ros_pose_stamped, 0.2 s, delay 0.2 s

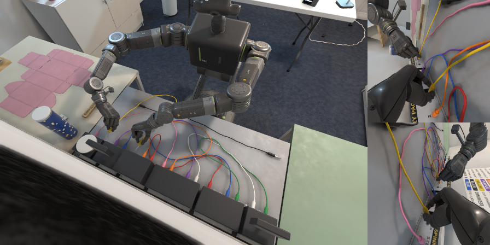R 677 -340 46, 66 1 -75, -1 100 0, 2, tips 15 35 124, 16 60 125, 7 44 65, -10 42 58, -22 41 52. L 680 -161 47, 65 -1 -76, 2 100 0, 3, tips 16 -34 124, 16 -58 125, 7 -45 65, -10 -42 57, -21 -41 52. Base. Camera 872 182 789, -44 -22 -87, -40 91 -3
right_pose: {position: {x: 0.6772, y: -0.3395, z: 0.0464}, orientation: {x: -0.003, y: 0.936, z: 0.004, w: 0.351}}
right_gripper: {position: 0.0017}
right_thumb: {thumb_x: 0.0152, thumb_y: 0.0352, thumb_z: 0.1238}
right_index: {index_x: 0.0156, index_y: 0.0596, index_z: 0.1255}
right_middle: {middle_x: 0.0069, middle_y: 0.0442, middle_z: 0.0645}
right_ring: {ring_x: -0.0098, ring_y: 0.0423, ring_z: 0.0578}
right_little: {little_x: -0.0221, little_y: 0.0409, little_z: 0.0523}
left_pose: {position: {x: 0.6803, y: -0.1610, z: 0.0469}, orientation: {x: 0.009, y: 0.937, z: -0.001, w: 0.350}}
left_gripper: {position: 0.0026}
left_thumb: {thumb_x: 0.0156, thumb_y: -0.0339, thumb_z: 0.1238}
left_index: {index_x: 0.0158, index_y: -0.0581, index_z: 0.1255}
left_middle: {middle_x: 0.0069, middle_y: -0.0449, middle_z: 0.0650}
left_ring: {ring_x: -0.0100, ring_y: -0.0422, ring_z: 0.0573}
left_little: {little_x: -0.0213, little_y: -0.0408, little_z: 0.0521}
base: {forward: 0.0000, left: 0.0000, turn_left: 0.000}

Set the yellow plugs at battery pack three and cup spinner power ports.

right_pose: {position: {x: 0.6850, y: -0.3478, z: 0.0381}, orientation: {x: -0.008, y: 0.938, z: 0.006, w: 0.347}}
right_gripper: {position: 0.0000}
right_thumb: {thumb_x: 0.0156, thumb_y: 0.0413, thumb_z: 0.1220}
right_index: {index_x: 0.0162, index_y: 0.0534, index_z: 0.1236}
right_middle: {middle_x: 0.0069, middle_y: 0.0443, middle_z: 0.0647}
right_ring: {ring_x: -0.0099, ring_y: 0.0423, ring_z: 0.0571}
right_little: {little_x: -0.0218, little_y: 0.0408, little_z: 0.0523}
left_pose: {position: {x: 0.6882, y: -0.1547, z: 0.0391}, orientation: {x: 0.014, y: 0.941, z: -0.002, w: 0.338}}
left_gripper: {position: 0.0000}
left_thumb: {thumb_x: 0.0165, thumb_y: -0.0406, thumb_z: 0.1218}
left_index: {index_x: 0.0168, index_y: -0.0517, index_z: 0.1235}
left_middle: {middle_x: 0.0069, middle_y: -0.0449, middle_z: 0.0651}
left_ring: {ring_x: -0.0104, ring_y: -0.0427, ring_z: 0.0562}
left_little: {little_x: -0.0209, little_y: -0.0408, little_z: 0.0523}
base: {forward: -0.0001, left: 0.0000, turn_left: 0.000}
